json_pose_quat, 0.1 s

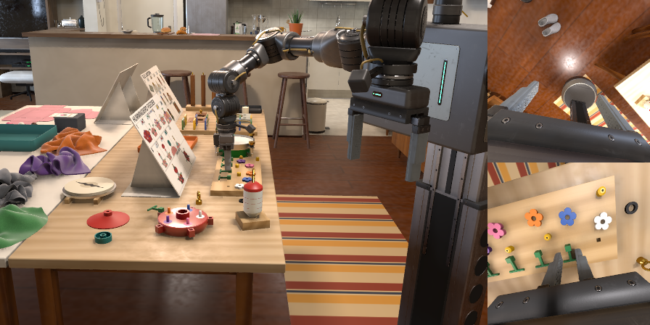R 306 -588 71, -4 2 -100, 53 85 0, 25. L 543 295 370, 0 0 -100, 0 -100 0, 110. Base. Camera 1104 793 597, -50 -81 -31, -85 52 2
{"right": {"position": [0.306, -0.588, 0.071], "rotation": [0.022, -0.277, -0.961, -0.005], "gripper": 0.025}, "left": {"position": [0.543, 0.295, 0.370], "rotation": [0.001, 1.000, 0.000, 0.000], "gripper": 0.110}, "base": [0.000, 0.000, 0.000]}

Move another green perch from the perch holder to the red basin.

{"right": {"position": [0.305, -0.589, 0.060], "rotation": [0.022, -0.279, -0.960, -0.005]}, "left": {"position": [0.544, 0.295, 0.369]}, "base": [0.000, 0.000, 0.001]}
